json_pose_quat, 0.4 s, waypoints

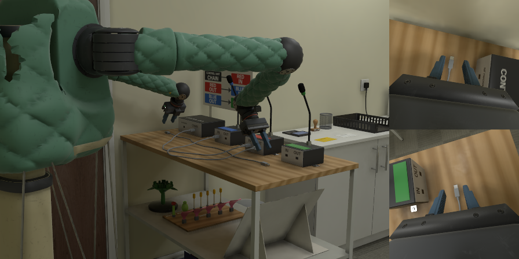R 813 -288 73, -19 -59 -78, -95 31 0, 42. L 1050 422 72, 19 58 -79, 95 -31 0, 42. Base. Camera -907 -1302 529, 77 61 -19, 62 -78 0
{"right": {"position": [0.813, -0.288, 0.073], "rotation": [0.266, 0.555, -0.764, 0.192], "gripper": 0.042}, "left": {"position": [1.050, 0.422, 0.072], "rotation": [0.190, -0.767, -0.554, -0.264], "gripper": 0.042}, "base": [0.000, 0.000, 0.000]}

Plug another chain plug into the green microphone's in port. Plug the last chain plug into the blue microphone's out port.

{"right": {"position": [0.810, -0.293, 0.021], "rotation": [0.269, 0.547, -0.770, 0.189], "gripper": 0.025}, "left": {"position": [1.047, 0.421, 0.021], "rotation": [0.192, -0.761, -0.560, -0.266], "gripper": 0.025}}
